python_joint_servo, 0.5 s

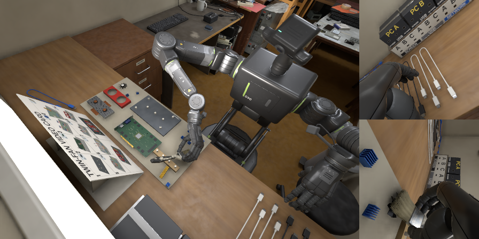R joints 123 46 -116 127 30 -41 19, 547 -90 853, 76 -13 -64, 18 98 1, 33, tips 15 23 124, 20 71 125, 3 70 125, -12 65 122, -28 68 109. L joints 99 73 -50 133 82 -98 55, 420 282 957, 0 0 -100, -100 0 0, 96, tips 15 12 123, 21 -106 124, 4 -106 125, -13 -107 122, -28 -104 102. Torso joints 142. Base. Camera 829 60 1531, -48 -33 -81, -66 75 9
right.servo_j([2.138, 0.807, -2.024, 2.215, 0.531, -0.714, 0.326])
right.gripper.move(0.033)
right.move_thumb(0.015, 0.023, 0.124)
right.move_index(0.020, 0.071, 0.125)
right.move_middle(0.003, 0.070, 0.125)
right.move_ring(-0.012, 0.065, 0.122)
right.move_little(-0.028, 0.068, 0.109)
left.servo_j([1.729, 1.272, -0.874, 2.317, 1.428, -1.703, 0.965])
left.gripper.move(0.096)
left.move_thumb(0.015, 0.012, 0.123)
left.move_index(0.021, -0.106, 0.124)
left.move_middle(0.004, -0.106, 0.125)
left.move_ring(-0.013, -0.107, 0.122)
left.move_little(-0.028, -0.104, 0.102)
torso.move(0.142)
base.move(0.000, 0.000, 0.000)

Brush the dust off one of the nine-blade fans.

right.servo_j([2.176, 0.833, -2.013, 2.266, 0.572, -0.746, 0.319])
right.gripper.move(0.017)
right.move_thumb(0.016, 0.056, 0.113)
right.move_index(0.020, 0.054, 0.121)
right.move_middle(0.004, 0.057, 0.120)
right.move_ring(-0.012, 0.063, 0.121)
right.move_little(-0.028, 0.067, 0.109)
left.servo_j([1.729, 1.272, -0.874, 2.318, 1.428, -1.703, 0.966])
